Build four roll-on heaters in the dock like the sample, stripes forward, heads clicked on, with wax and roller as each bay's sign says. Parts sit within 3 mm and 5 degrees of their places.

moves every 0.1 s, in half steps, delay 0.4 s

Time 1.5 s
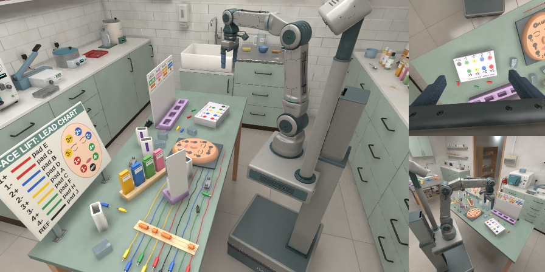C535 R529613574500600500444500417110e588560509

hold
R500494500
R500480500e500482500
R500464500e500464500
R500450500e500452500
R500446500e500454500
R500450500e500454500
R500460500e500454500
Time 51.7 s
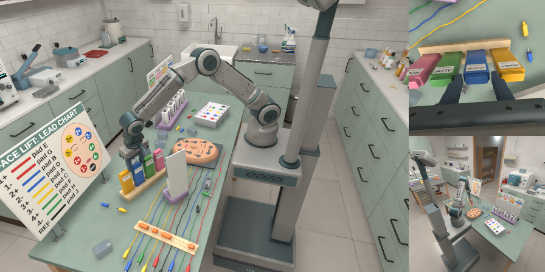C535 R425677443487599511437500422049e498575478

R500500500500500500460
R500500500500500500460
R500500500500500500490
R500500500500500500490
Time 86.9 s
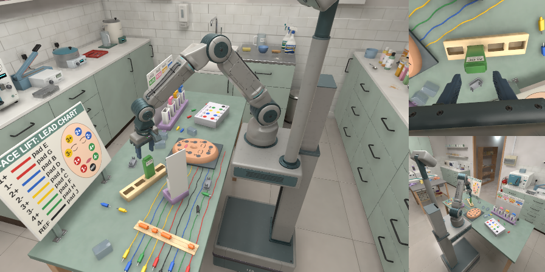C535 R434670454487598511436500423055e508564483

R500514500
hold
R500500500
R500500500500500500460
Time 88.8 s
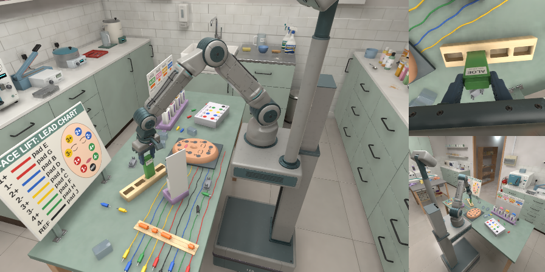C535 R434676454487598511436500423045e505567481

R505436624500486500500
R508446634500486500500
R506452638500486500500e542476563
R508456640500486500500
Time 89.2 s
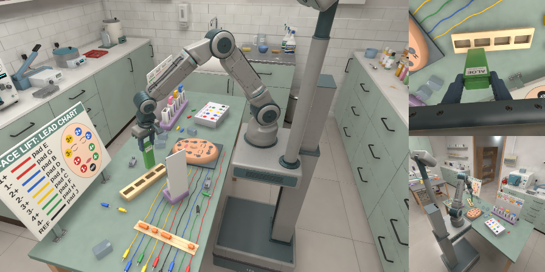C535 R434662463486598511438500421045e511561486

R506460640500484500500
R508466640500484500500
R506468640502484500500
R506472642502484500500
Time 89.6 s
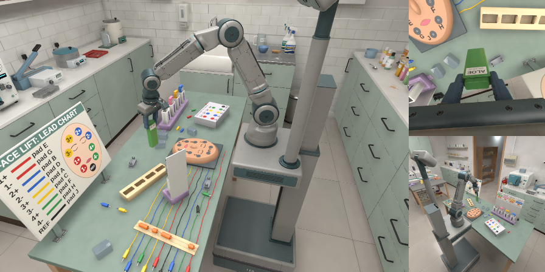C535 R435651490485598509447499415045e521555499

R506474644500484500500
R508480644500486498500
R506486646500486500500
R506494642500484500500
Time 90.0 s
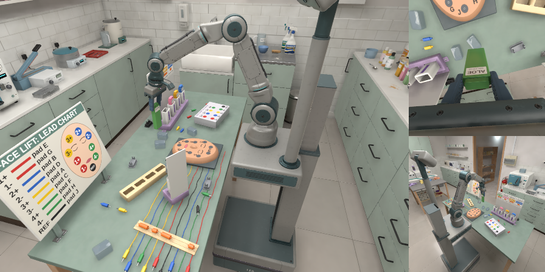C535 R436645518484598507456500410045e527552509

R506506634502484500500
R507516616502488500500
R504528580502492500500
R501530544e493518534
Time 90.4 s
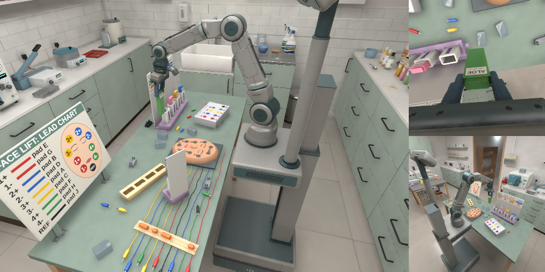C535 R437641547483598505466499406045e527554519

R500522516500498500500e497510520
R500508504
hold
hold
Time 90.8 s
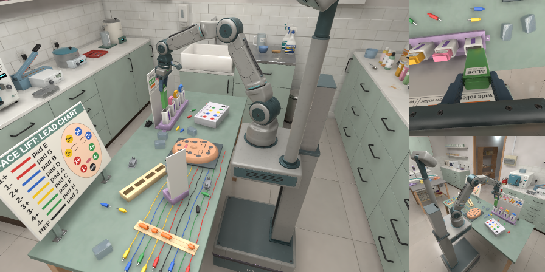C535 R438645568483599504473500404045e525559530

hold
R500508500
R498516500
R498522500
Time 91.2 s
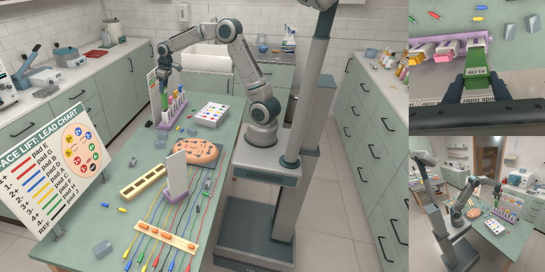C535 R438647569483599504474500403045e524560532

R498522500
R500524500
R500530500
R500542500
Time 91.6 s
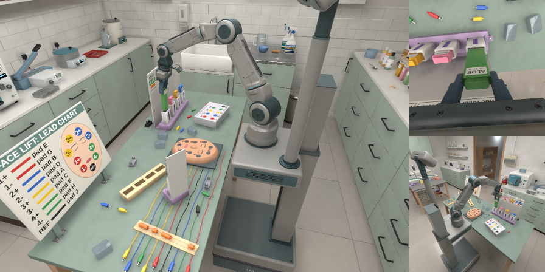C535 R438649569483599504474500403045e523560532

R502552500
R502558500
R502560500
R500558500
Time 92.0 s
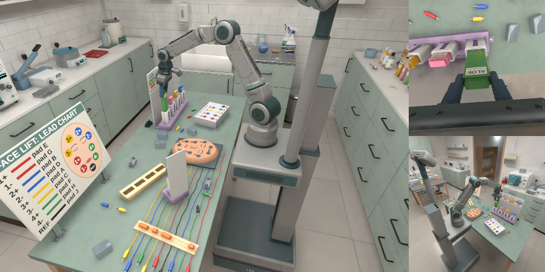C535 R437655569483599504474500403045e522562533

R500552500
R500538500
R500524500
R500510500
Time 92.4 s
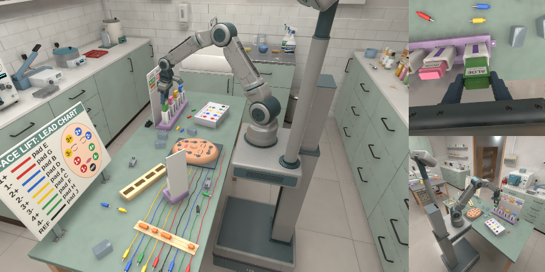C535 R438667569483599504474500403045e519565536

hold
hold
hold
R500500500500500500510
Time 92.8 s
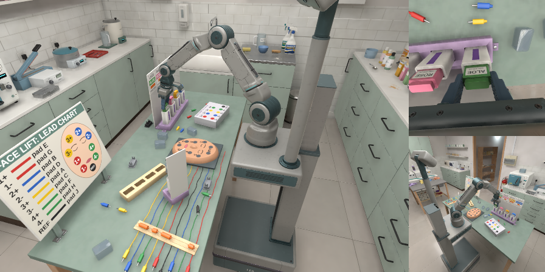C535 R438674569483599504474500403045e516568538

hold
hold
hold
hold
hold
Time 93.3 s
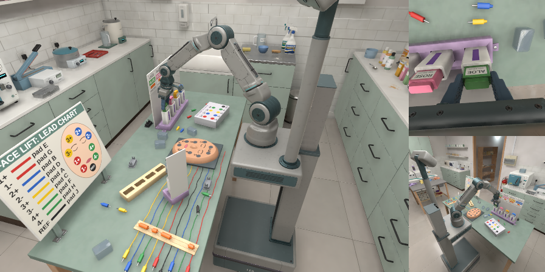C535 R438674569483599504474500403055e516568538

R500478500
R502454498
R504440486
R507446466500498500500
R506462430500496500500
R505478396500494500500
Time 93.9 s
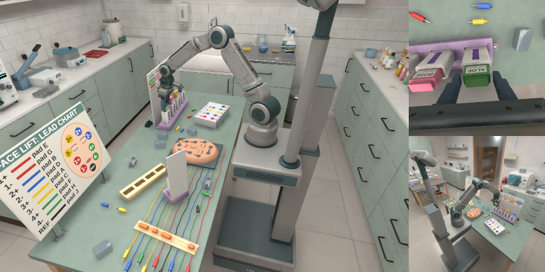C535 R438672569483599504474500403055e516567537

R498498370500492500500
R488512360500490500517
R474526361500490500500
R464532363500492500500
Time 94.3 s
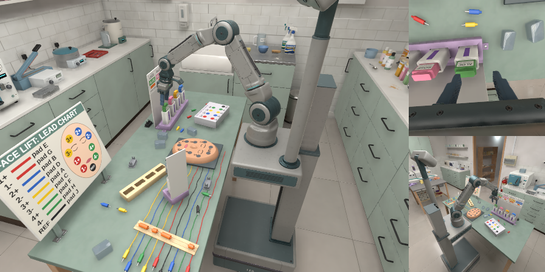C535 R439662559483598504475499403055e521562532

R454538367500492500500
R444540371500492500500
R437546378500490500500
R431550384500490500500
